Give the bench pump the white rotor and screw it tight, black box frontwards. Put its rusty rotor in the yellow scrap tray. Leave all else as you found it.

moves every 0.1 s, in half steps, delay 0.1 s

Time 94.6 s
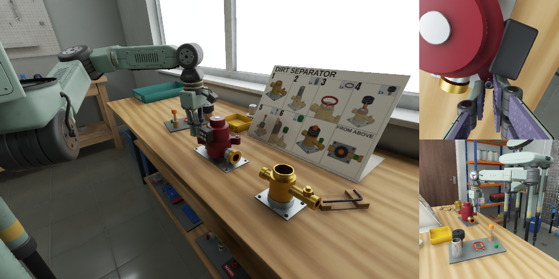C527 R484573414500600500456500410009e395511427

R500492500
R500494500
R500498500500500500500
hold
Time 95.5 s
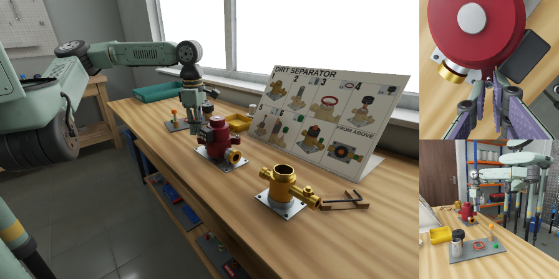C527 R484570414500600500467500406009e394509426

R496472502500506500500
R480480507500542500500
R461494512500578500500
R451502515500600500500
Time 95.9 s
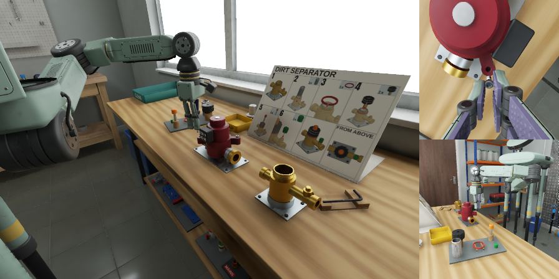C527 R480566415500600500442500418009e390511425

R449510515500600500500
R461532512500578500500
R475554509500550502500
R488570503500526502500
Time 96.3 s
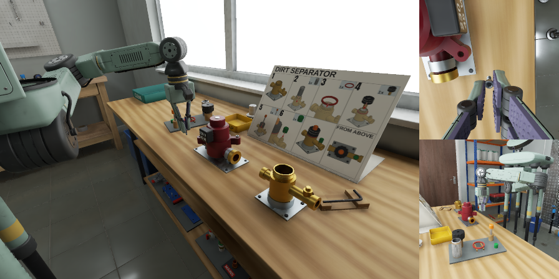C527 R472572418500600500408500461009e382521426

R496574502
R500570500500502500500
R500560500
R500542500
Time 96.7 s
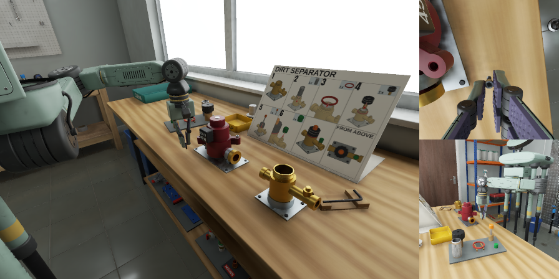C527 R472586418500600500406500465009e382528427

R500524500
hold
R500502498500500500508
hold
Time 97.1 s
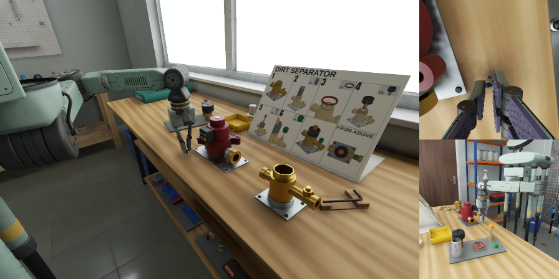C527 R471589418500600500406500465010e382529427

hold
hold
hold
hold
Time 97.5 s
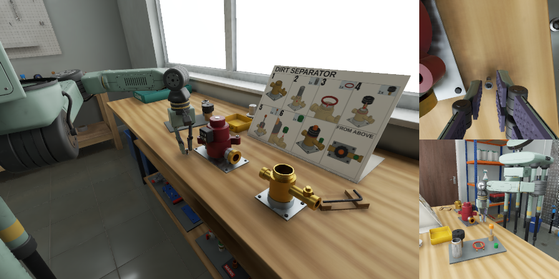C527 R471589418500600500406500465017e382529427

R500462500
R500422500
R500402500
R500404500
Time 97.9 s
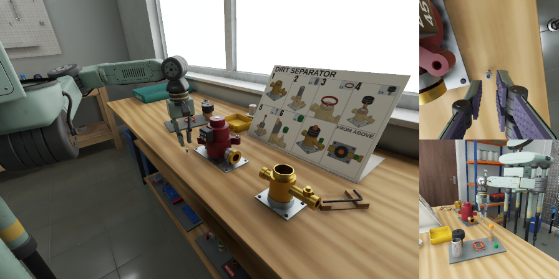C527 R471577418500600500406500465017e382523426

R500402502
R502404500
R514408497500504500500
R533418490500512500500
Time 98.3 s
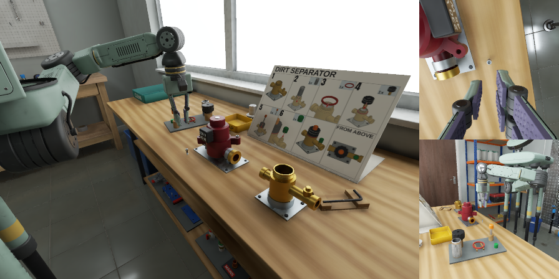C527 R472557418500600500406500466017e384514424

R563450481500526500500
R592480475500538500500
R608500472500544500500
R606502470500544500497
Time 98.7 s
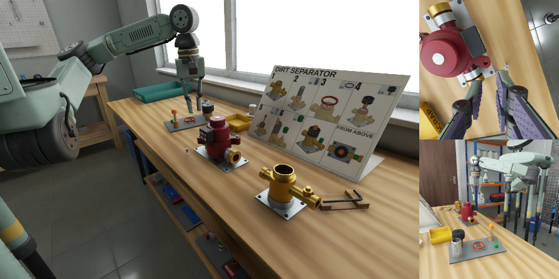C527 R489550413500600500401500489017e402510428

R606500470500544500497
R606502470500542500497
R600512471500540498500
R583526477500534498500
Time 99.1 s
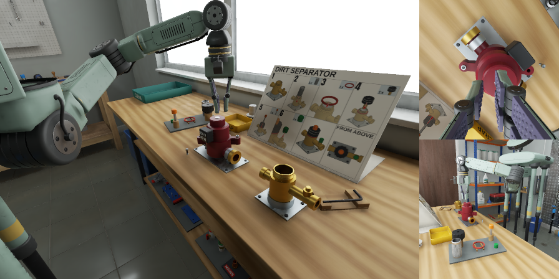C527 R510551408499600499402499519014e425511427

R551546487500522498500
R522566495
R502576502
R498572502
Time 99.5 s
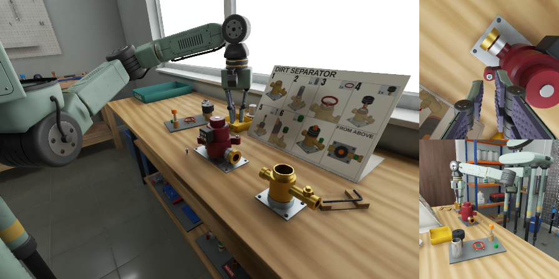C527 R517563406499600499404500529014e431517428

R500546500
hold
hold
hold
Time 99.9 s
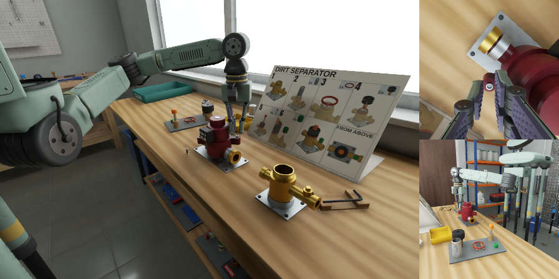C527 R517569406500600500404500529014e430520429

hold
R500510500
R498518500
R498524500502500500500
R500522500
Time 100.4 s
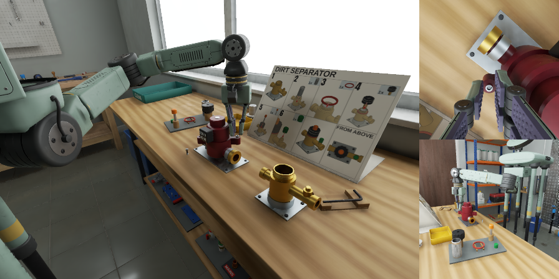C527 R517571406500600500404500528014e430521429

R500516500
R500506500
hold
R500498500500500500494
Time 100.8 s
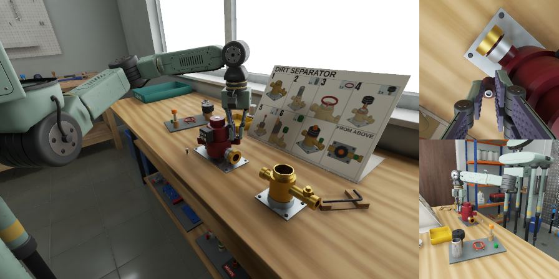C527 R517574406500600500404500528014e430522429

hold
R500500500
hold
hold
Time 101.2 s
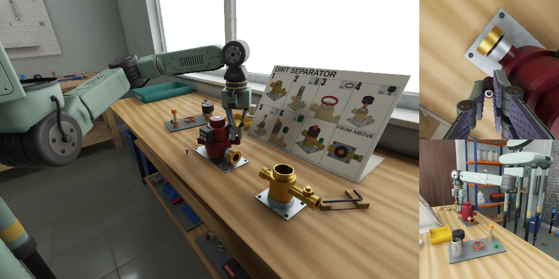C527 R517573406500600500404500529009e430522429

R500500500500500500497
hold
hold
R502500500500450500500
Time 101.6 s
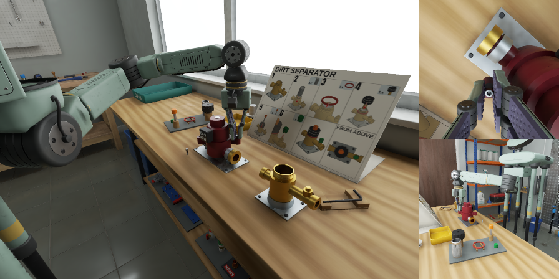C527 R517573406500600500404500528009e430522429

R506500500500400500500
R506500500500378500500
R506500502500374500500
R506500504500376500500
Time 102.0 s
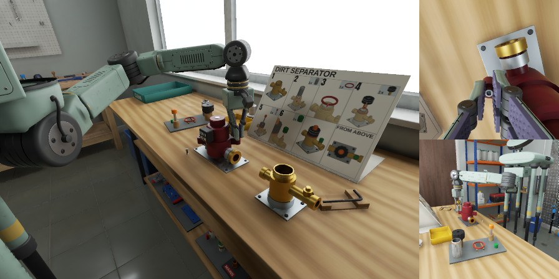C527 R518573406500600500412500453008e431518428

R506500504500376500500
R504500506500376500500
R502500506500376500500
R500500508500374500500
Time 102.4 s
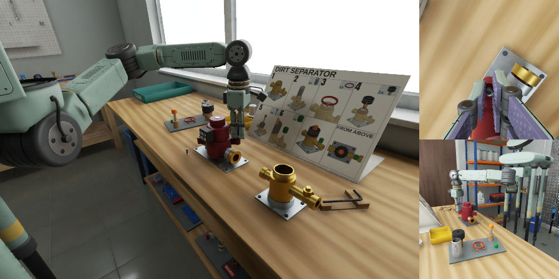C527 R519573407500600499481499402008e431512427

R500500508500374500500e494478494
R498500506502374500500e498498500
R498502506502374500500
R496502506500374500500e494496500
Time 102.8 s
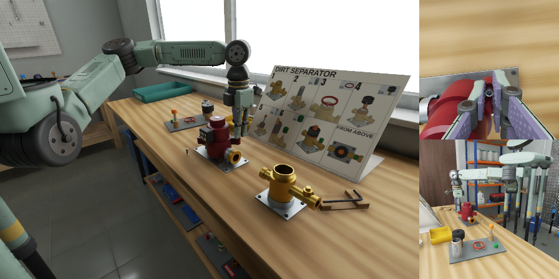C527 R519573409500600500564500423008e430510426

R494502504500374500500e494502502
R494502504500376500500
R494502502500374500500e494504504
R494502500500372500500e492504504
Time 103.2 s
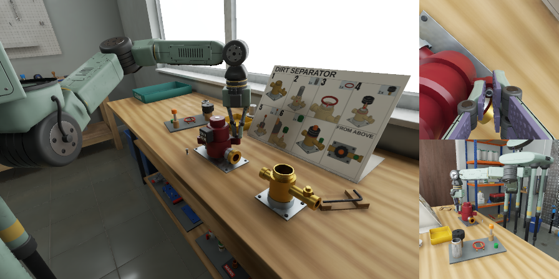C527 R517573409501600500600499501008e428509426

R494502500500372502500
R494502498500376502500
R494502496500384500500
R496502498500424500500
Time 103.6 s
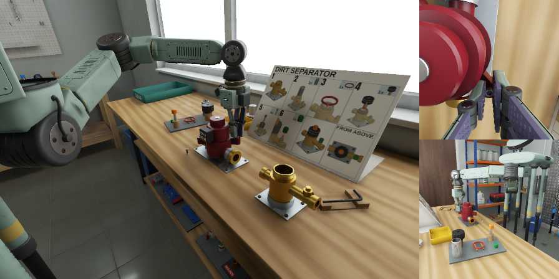C527 R516573409501600500563500578008e427505425

R498502500500468502506
hold
R500502500
hold
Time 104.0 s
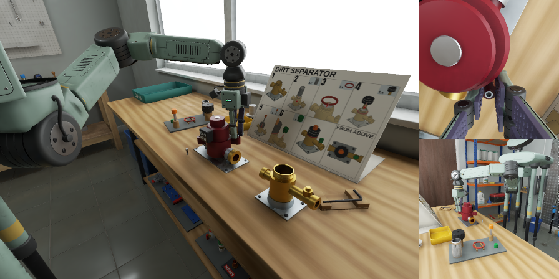C527 R516574409500600500551500586014e427503424

R502498500500510500500
R502500502500550500500
R504500504500596500500e501534514
R506500502500622500500
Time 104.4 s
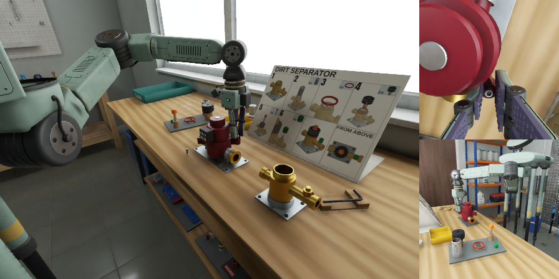C527 R516573409500600500576500565014e427506425

R508500502500626498500
R506500500500626500500
R506500500500624500500
R506500498500626500500
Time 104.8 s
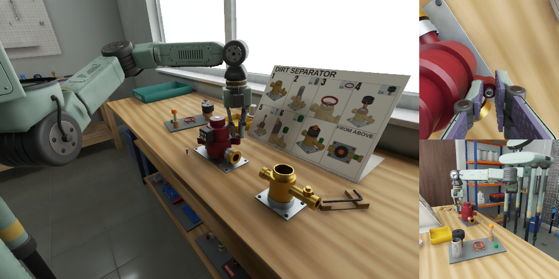C527 R518573409500600500598500482014e429513427

R506500496500628500500
R504502496500626500500
R504500494500626500500
R502500494500626498500
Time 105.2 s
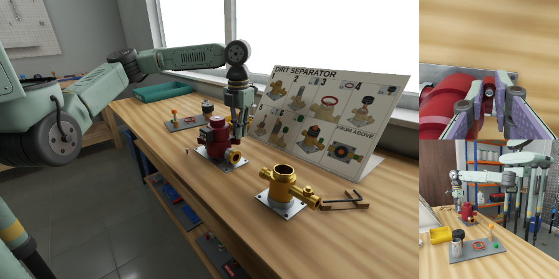C527 R519573408499600500547500412014e431518428

R502500494500626498500e506528504
R500500494500626500500
R498502494500624500500
R496500494500626500500
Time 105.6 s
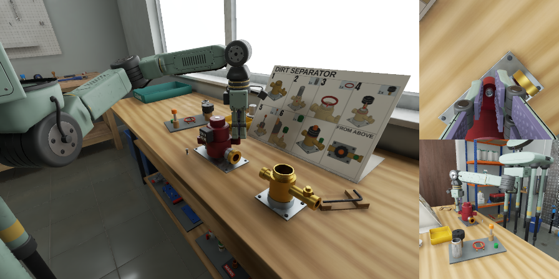C527 R519573407500600500460500408014e432523429

R494500494500624500500
R494500496500628500500
R494500498500628500500
R494500500500626500500e494498502
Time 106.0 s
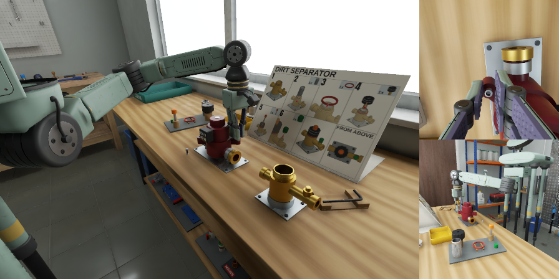C527 R518573406500600500404500473014e432527430

R494500500500618500493e494488500
R496500500500578500500
R498502500500532500500
hold
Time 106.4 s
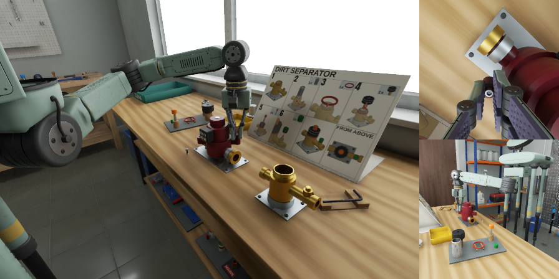C527 R517573406500600500404500529009e431526430

hold
hold
R500500500500492500500
R502500500500450500500
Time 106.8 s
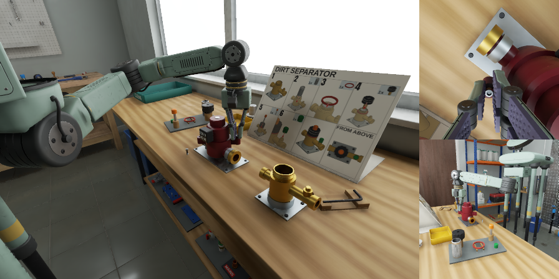C527 R517573406500600500404500527008e431525430

R504500500500404500500
R506500500500380500500
R506502502500376500500
R506502504500374500500
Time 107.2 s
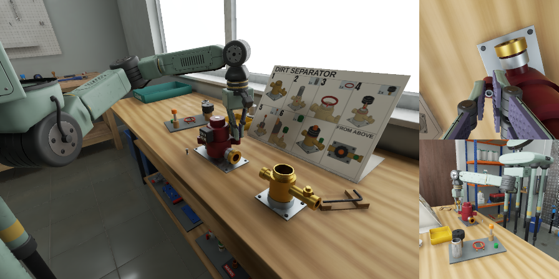C527 R518573406500600500412500453008e431522429

R506502504500374500500
R504502506500372500500
R502502506500374500500
R502502508500376500500
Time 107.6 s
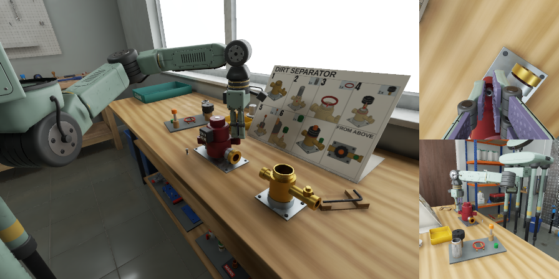C527 R519573407500600500482500402008e431516428

R500502508500376500500
R498502506500374500500
R498502506500374500500
R496502506500376500500e494476494
